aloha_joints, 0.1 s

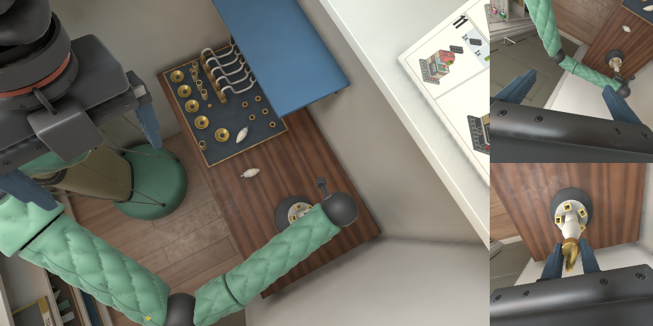R joints 53 44 -46 89 62 -103 102, 859 -379 325, 0 0 -100, 94 33 0, 27. L joints 124 2 -71 91 126 -89 43, 464 -317 933, -6 -28 -96, 83 51 -20, 110. Torso joints 920. Base. Camera 601 -399 1215, 5 24 -97, 99 -11 2
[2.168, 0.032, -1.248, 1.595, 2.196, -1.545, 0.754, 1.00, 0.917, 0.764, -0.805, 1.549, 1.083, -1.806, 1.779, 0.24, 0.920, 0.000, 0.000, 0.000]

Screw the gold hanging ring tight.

[2.167, 0.033, -1.248, 1.596, 2.196, -1.544, 0.754, 1.00, 0.900, 0.749, -0.771, 1.550, 1.063, -1.827, 1.989, 0.15, 0.921, 0.000, 0.000, 0.000]
